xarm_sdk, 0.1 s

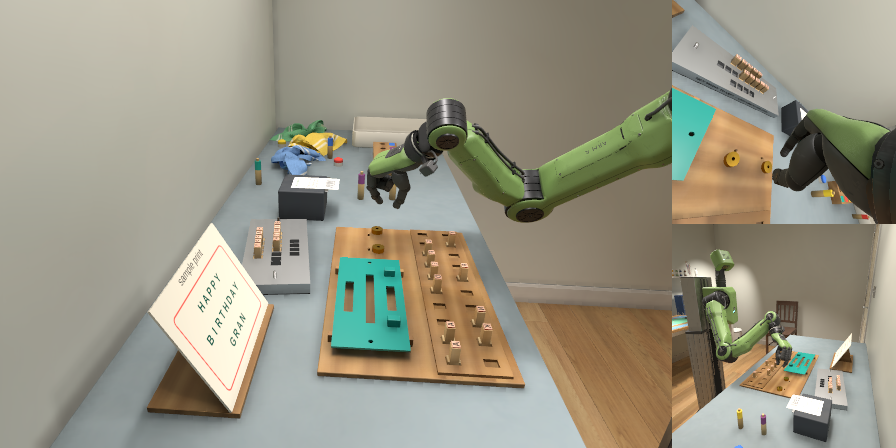R 484 -450 113, -19 -29 -94, 75 -66 5, 11, tips 15 28 124, 15 65 125, 6 43 74, -10 40 66. Base. Camera 821 399 482, -23 -87 -42, -97 25 3
arm.set_servo_cartesian([484.2, -449.8, 113.2, 177.0, 19.9, 47.6])
arm.set_gripper_position(95)
arm.move_thumb(14.7, 28.5, 123.9)
arm.move_index(15.3, 65.2, 125.1)
arm.move_middle(6.3, 43.2, 74.0)
arm.move_ring(-9.9, 40.2, 66.0)
base.move(0.0, 0.0, 0.0)

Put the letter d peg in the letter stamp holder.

arm.set_servo_cartesian([483.7, -449.5, 113.6, 176.9, 20.0, 47.6])
arm.set_gripper_position(99)
arm.move_thumb(14.7, 28.5, 123.8)
arm.move_index(15.2, 64.9, 125.0)
arm.move_middle(6.7, 43.9, 73.6)
arm.move_ring(-9.9, 40.1, 65.8)
base.move(-38.8, -1.7, 5.1)
